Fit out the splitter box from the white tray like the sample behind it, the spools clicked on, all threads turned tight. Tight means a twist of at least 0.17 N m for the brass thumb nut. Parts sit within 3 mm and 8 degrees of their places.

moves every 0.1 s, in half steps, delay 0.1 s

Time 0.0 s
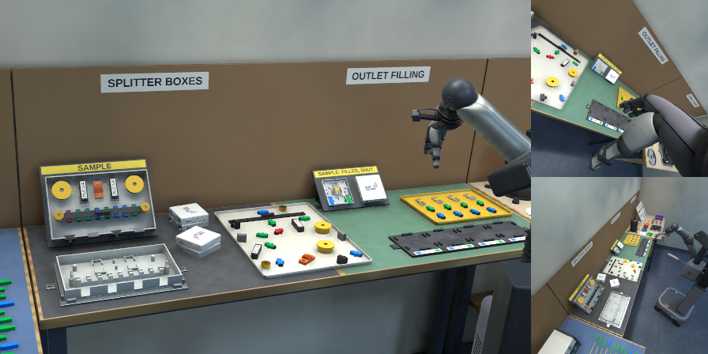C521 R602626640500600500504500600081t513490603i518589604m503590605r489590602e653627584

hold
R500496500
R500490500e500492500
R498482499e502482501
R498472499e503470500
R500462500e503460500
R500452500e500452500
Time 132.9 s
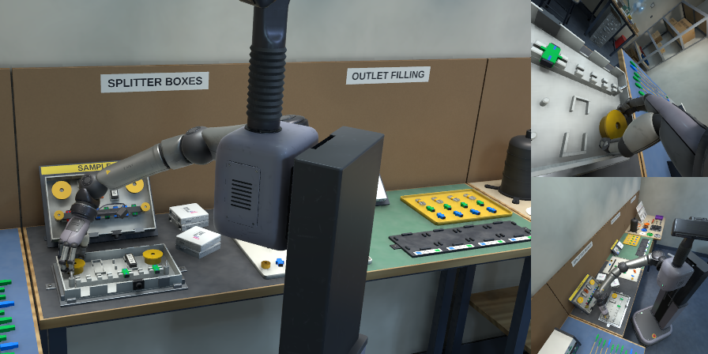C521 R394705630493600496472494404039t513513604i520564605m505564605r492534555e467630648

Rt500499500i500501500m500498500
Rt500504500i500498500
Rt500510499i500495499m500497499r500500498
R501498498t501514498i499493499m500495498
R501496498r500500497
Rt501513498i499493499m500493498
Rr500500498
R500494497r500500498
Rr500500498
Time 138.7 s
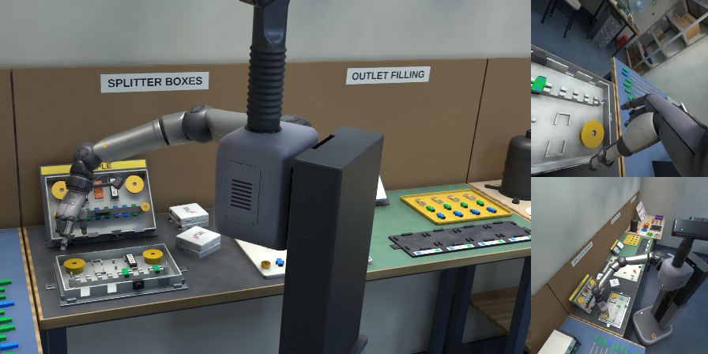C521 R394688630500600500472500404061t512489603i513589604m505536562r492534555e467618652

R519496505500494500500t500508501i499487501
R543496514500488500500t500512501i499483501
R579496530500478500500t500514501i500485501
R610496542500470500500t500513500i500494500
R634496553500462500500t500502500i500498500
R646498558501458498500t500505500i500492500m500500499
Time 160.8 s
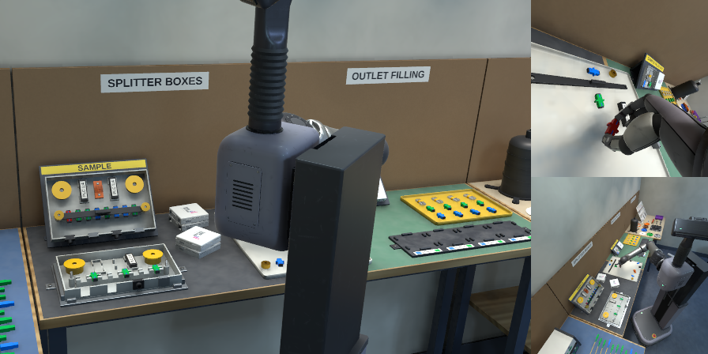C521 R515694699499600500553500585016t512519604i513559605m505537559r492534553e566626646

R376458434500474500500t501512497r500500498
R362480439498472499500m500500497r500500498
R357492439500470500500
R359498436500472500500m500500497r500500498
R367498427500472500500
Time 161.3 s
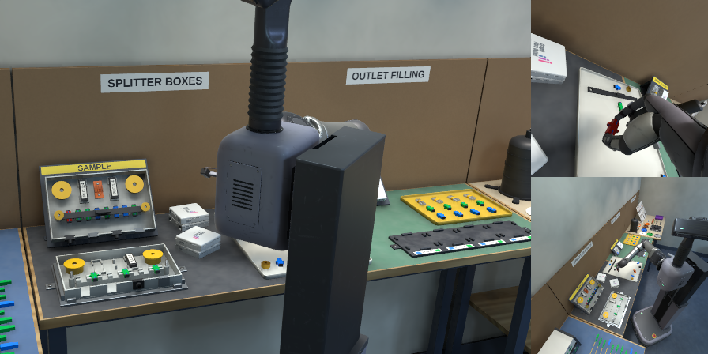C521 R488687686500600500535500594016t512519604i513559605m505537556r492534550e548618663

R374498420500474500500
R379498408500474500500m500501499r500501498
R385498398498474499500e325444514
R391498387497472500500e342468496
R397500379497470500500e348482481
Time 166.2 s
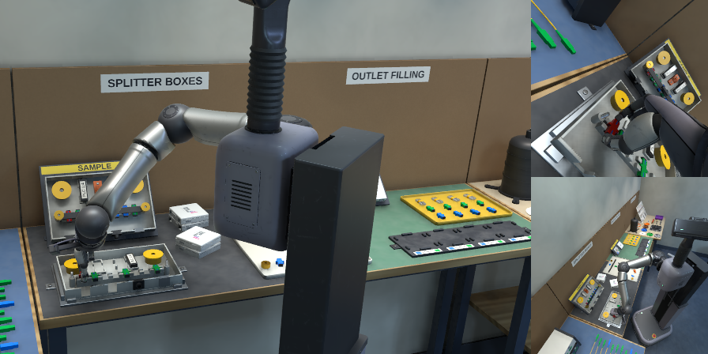C521 R403701614502600502460499592017t513519604i512559605m506537552r492536547e454614636

R504500498
R503500500
R502502501
hold
hold
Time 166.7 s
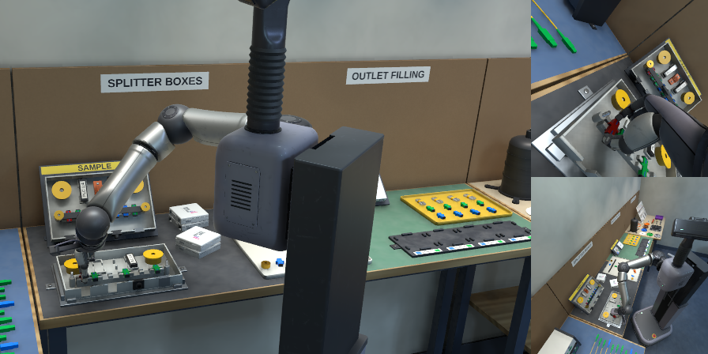C521 R403702614502600502460499592017t513519605i512559605m506537552r492536547e454614636

hold
R501502498
R501504498t500509498i502491498
R501504498t500503500i501497500
R501504498t500499500i500501500
Rt500498500i499502500
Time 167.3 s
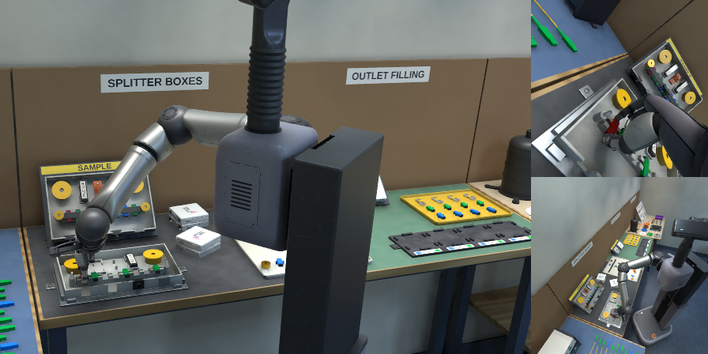C521 R403703614502600502460499592018t513518605i513560605m506537552r492536547e454615636

Rt500497500i499503500
Rt500496500i500504500
Rt500496500m500500501
Rm500499505r500499504
Rm500499507
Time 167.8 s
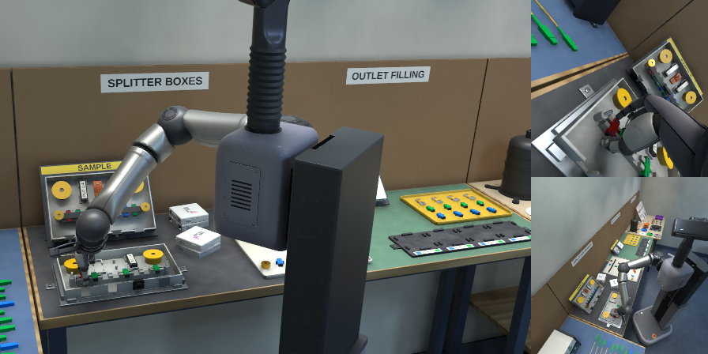C521 R403703614502600502460499592025t513514605i512564605m506537553r492536547e454615636

R501488498i500501500m500499507r500499504
R501470498m500500505r500499505
R500450500
R500432500m500500502r500499504
R501428498499500502500r500500502
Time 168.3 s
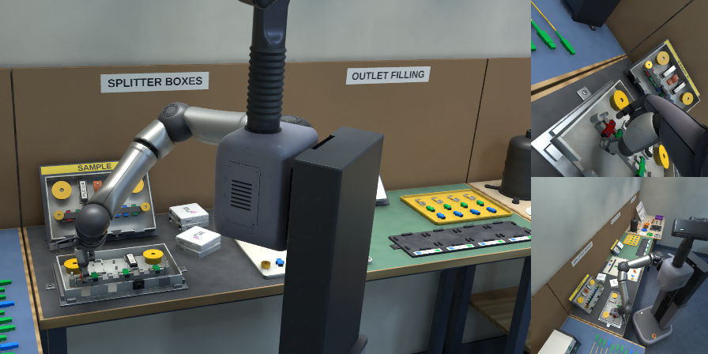C521 R403698614502600502460498592025t513513605i512565605m506536561r492534554e455610638

R501436498496500502500
R503456500495500503500
R501476498
hold
hold
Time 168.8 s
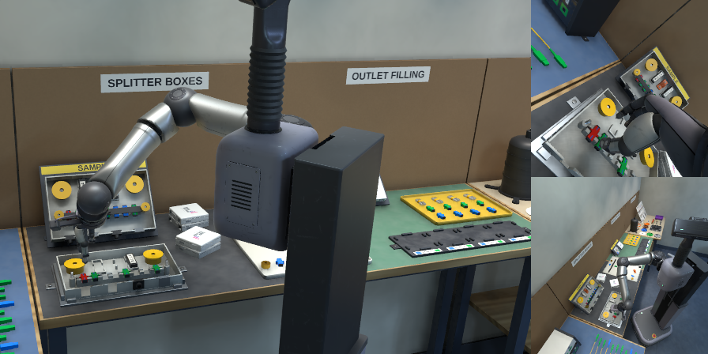C521 R403688614500600500460500592025t513513605i512565605m505536562r492534555e457605640

hold
hold
Rt500498500i501504501m500500504
Rt500491501i503512502m499504519
Rt500483500i505516501m498523537
Rt500480498i505518498m499544537
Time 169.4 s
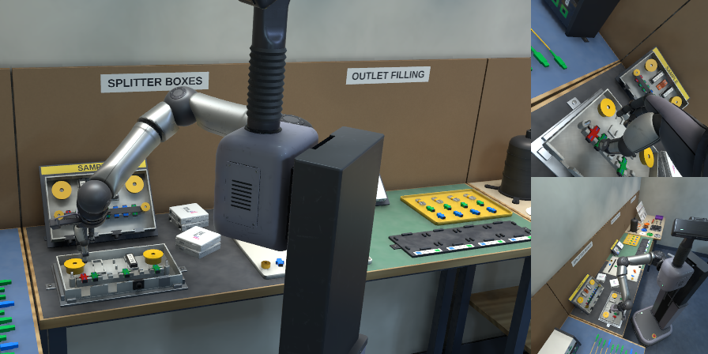C521 R403687614500600500460500592041t513505605i515577607m504540582r492534555e457605640

Rt500485498i505513498m499548524
Rm502532507
Rm502517500
hold
hold
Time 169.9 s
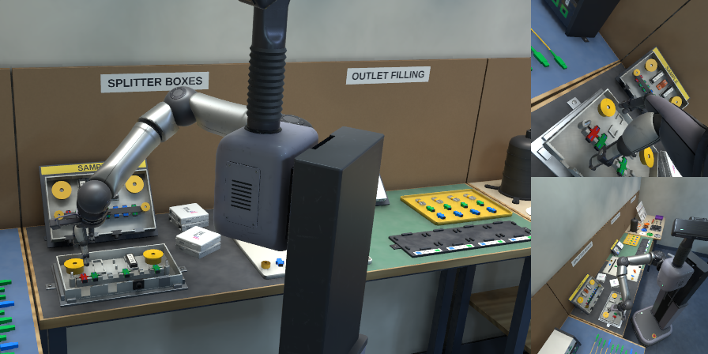C521 R403687614500600500460500592081t513490603i520588605m505589605r492534555e457605640

R521496506500512500500t500503501i500496501m500495500
R546494516500524500500t500511501i500488500m500488500
R580496528500544500500m500488500
R611498537500562500500t500513500m500488500
R633498545500574500500t500510500i501492499m500488500
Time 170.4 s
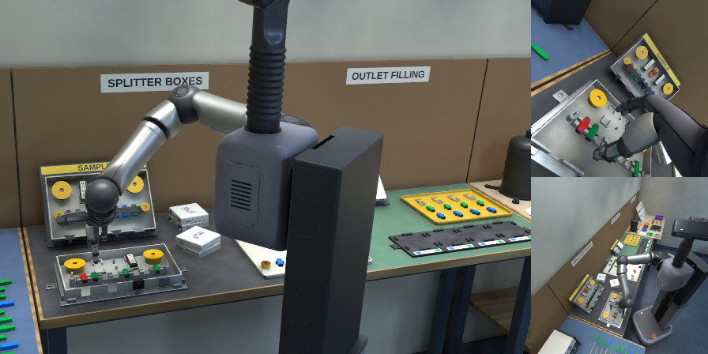C521 R415687618500600499481501598062t513501605i519575605m505577605r492534555e460604645

R642498549500580500500t500512500i501488500m500488500e555508562
R648498552501584498500t500503500i500497500m500499500e564516564
R650498553501586498500t500507499i499497500m500499499r500500499
R650498553501586498500t500504500i500497500m500496500r499500500
R646498555501586498500m500495500r500500501
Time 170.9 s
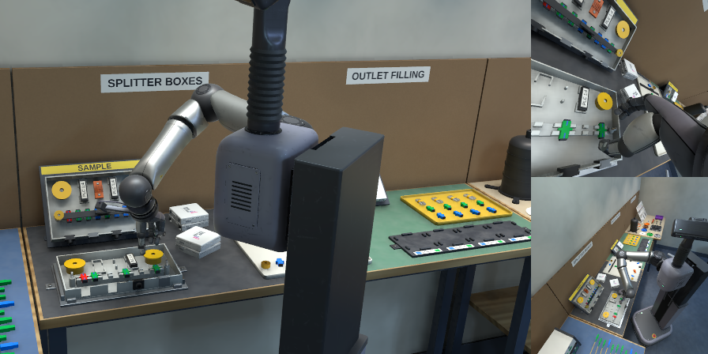C521 R442687628499600499534501594045t513511604i520568605m505569605r492534555e470606656

R632500559501586498500t500502500m500496500r500500501
R617500565500588497500t500505500i500498500m500499500r500500499
R609500575500588497500t500501500i500499500m500499500r500500499
R612498581500586497500t500504500i500498500m500498500
R619500585501584498500t500499500i499500500m500499500
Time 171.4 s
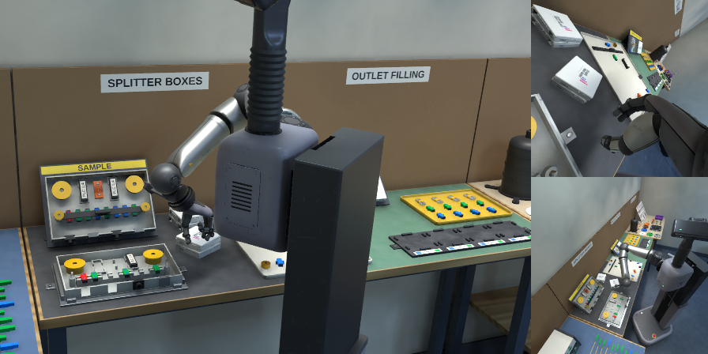C521 R471687644500600500587500549035t513516605i520563605m505564605r492534555e502607670

R628498584500580500500i500501500r500500501
R632500575500574500500i500501500
R635500562500568500500e688538460
R637500546501564498500e680542439
R642500534501562498500e669540417
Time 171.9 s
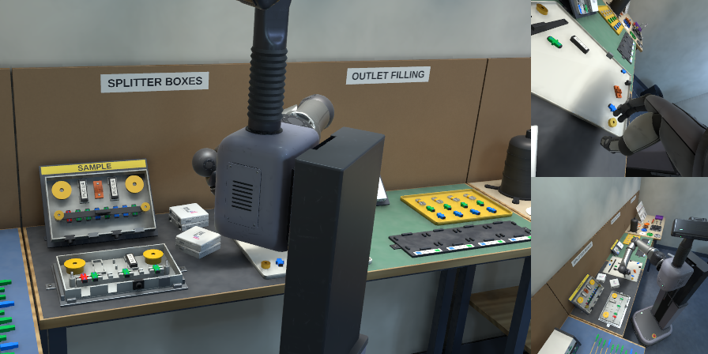C521 R499687660499600499600501497036t513515604i520564605m505563605r492534556e542613666

R649502519501564498500e655526401
R651506506501566498500e632498398
R643522494501564498500e603484406
R622542488502558497500
R584554491501542498500
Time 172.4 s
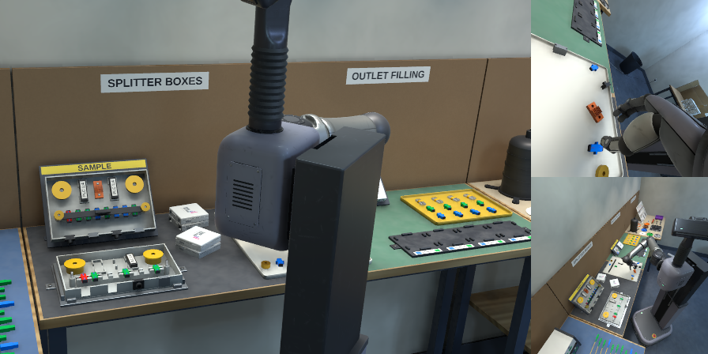C521 R530691661499600500588501452036t513515604i520564605m505563605r492534556e569615646

R549556493501526498500
R520542498
R506526499
hold
R498504499
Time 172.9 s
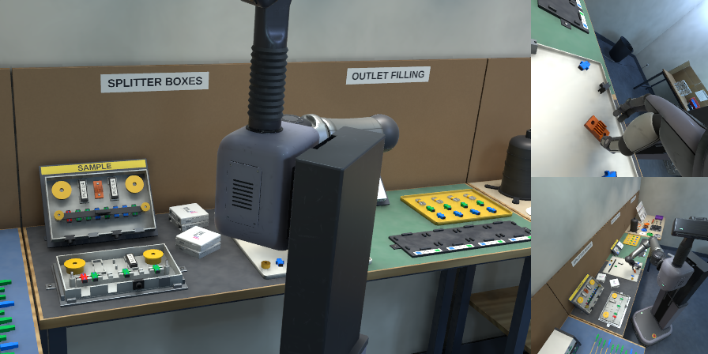C521 R536699661500600500581500442036t513515604i520564605m505563605r492534556e570615644

hold
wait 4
R496498499
hold
R496500499
hold
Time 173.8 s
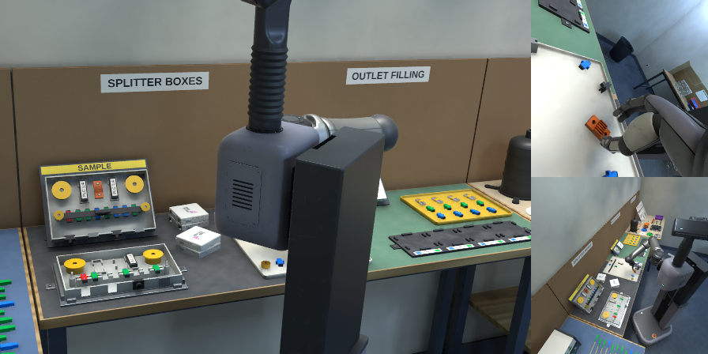C521 R536699661500600500582500442036t513515604i520564605m505563605r492534556e570615644

hold
hold
R500502503
R503506505
R502516507
R502524504
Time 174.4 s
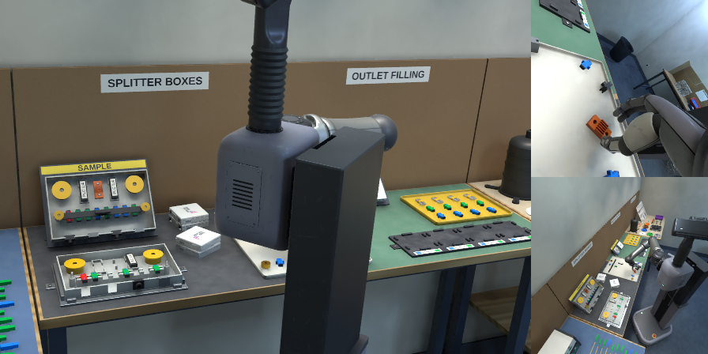C521 R537700661500600500581500442036t513515604i520564605m505563605r492534556e569615645

R500530503
R499528502t500504500i500496500m500496500
R498522499t500505500i500495500
R498516499t500505500m500495500
Rt500504500i500495500m500495500
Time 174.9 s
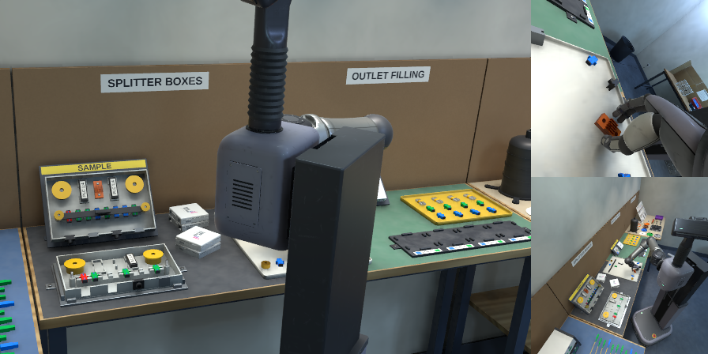C521 R537706662500600500582500442029t513519605i520560605m505560605r492534556e567616648

Rt500504500i500495500m500495500
Rt500504500i500495500m500495500
R498496499t500504500i500495500m500495500
R498476499t500499500i500495500m500500501
R494452498t500503499i500499499m500499499r500500499
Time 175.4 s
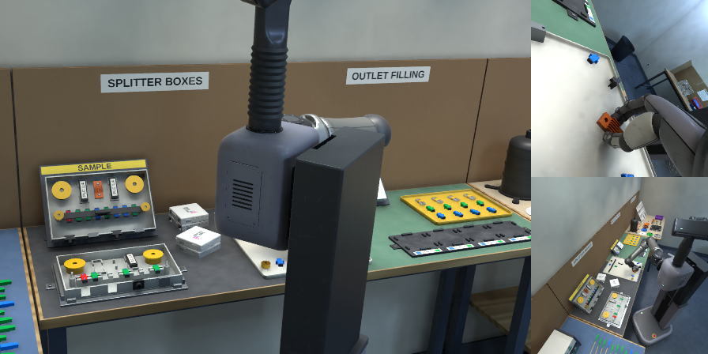C521 R537706662500600500582500442020t513522605i520554606m505554606r492534556e567616648

R471422495498494499500t500509497i499498499m500497498r500500498
R442406492498486499500t501515496i499497498m500494497r500500497
R403414489500478500500i499495498
R375436487500472500500i499494498r500500498
R354462478500466500500r500500498
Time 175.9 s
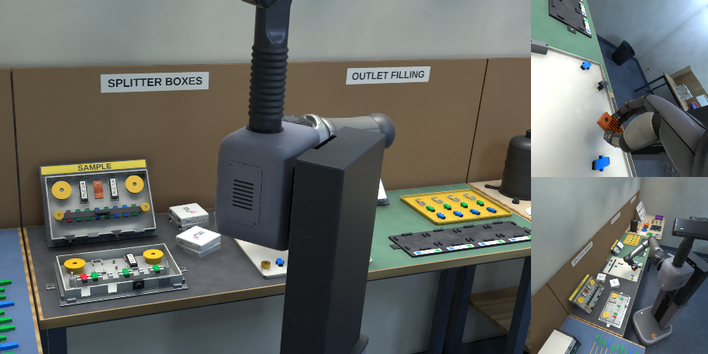C521 R526691661500600500586500449018t513524604i520554605m506554605r492534553e565615650

R347482467500464500500m499494498r500500498
R346494459500462500500r500500498
R347498455500462500500
R347498457500464500500r500500498
R345498461500464500500
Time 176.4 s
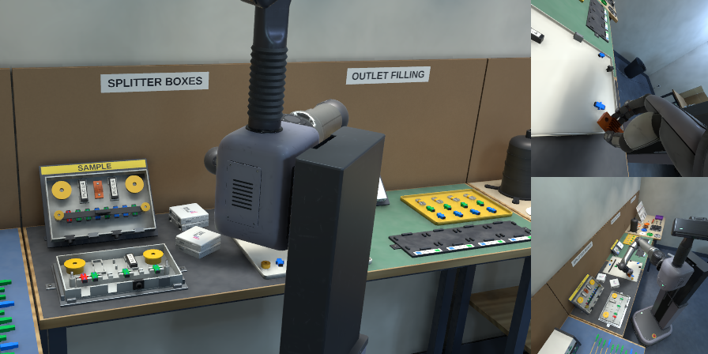C521 R494688654500600500597500474017t513524604i520554605m505554605r492534550e531611670

R344498465500464500500e316486512
R344498465499462502500r500501498e325494491
R345500463499462502500e336500474
R345498463499462502500e343502459
R345500463500462503500e352506446
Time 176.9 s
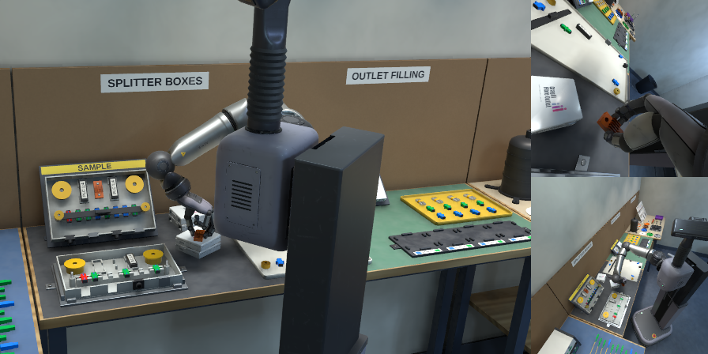C521 R461688648501600500600499501017t513524604i520554605m505554605r492535548e493609668

R344498465500462503500r500501499
R345500463502462501500
R348504466502464501500
R368526469500468500500
R395550475499474502500
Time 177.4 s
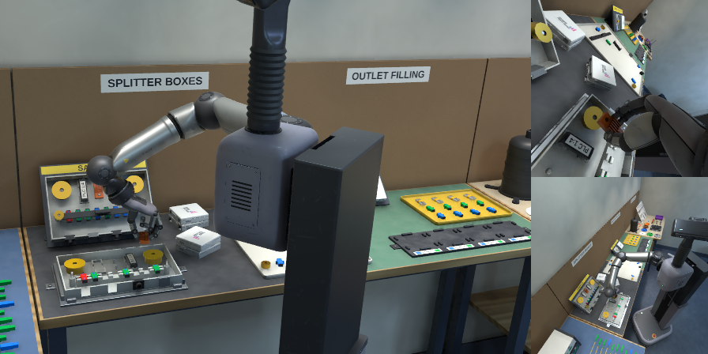C521 R428688641501600500596499528017t513524604i520554605m505554605r492536547e465613651

R436564484500484503500
R469562493
R490546500502496501500
R499526502502498501500
R500512500
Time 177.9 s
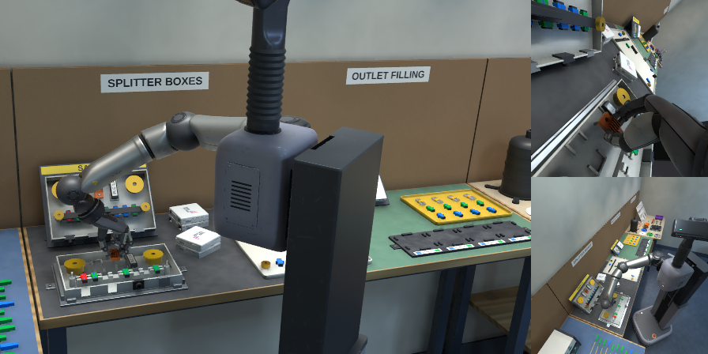C521 R417700638501600500593500537017t513524604i520554605m505554605r492536547e458621641

hold
hold
hold
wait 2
R504498498
hold
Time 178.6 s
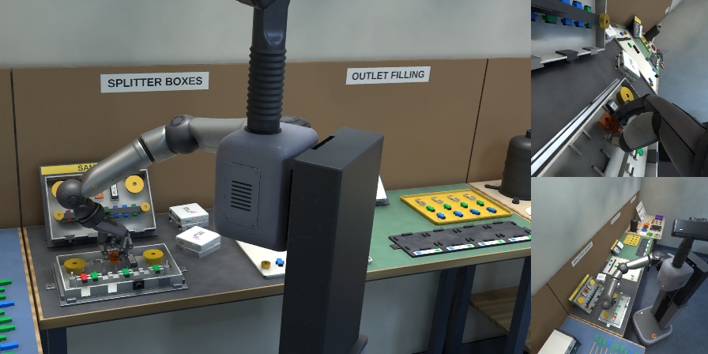C521 R417701638500600500593500537017t513524604i520554605m505554605r492536547e458622641

R504498498
hold
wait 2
R501502498498498499500
R502506497497496498500
R504508498
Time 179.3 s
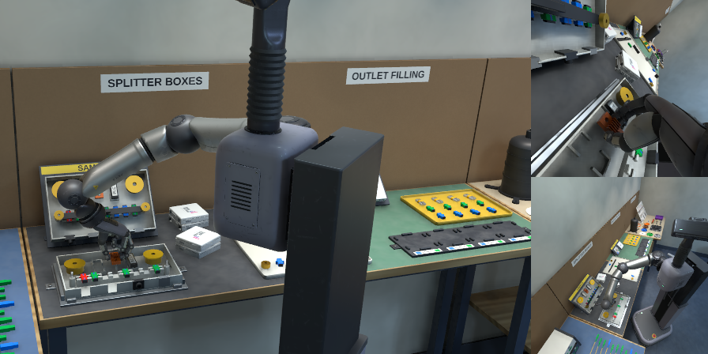C521 R417702638501600499592500538017t513524604i520554605m505554605r492536547e458622641

R504506498
R502504501497500500500
hold
R498500499
R498500496
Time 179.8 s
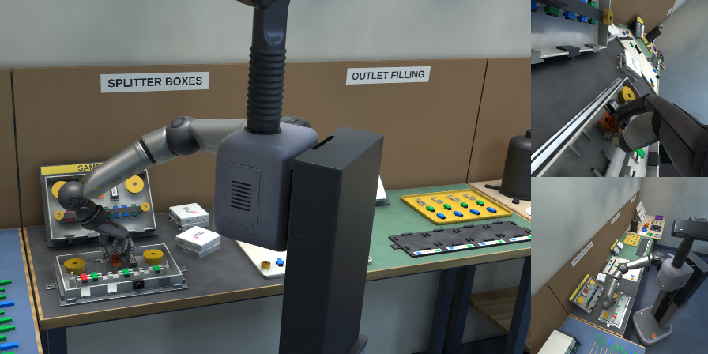C521 R417703639501600497592500539017t513524604i520554605m505554605r492536547e458622641

R499500494
R502498494
R504498498t500512497
R504498501
R502500501
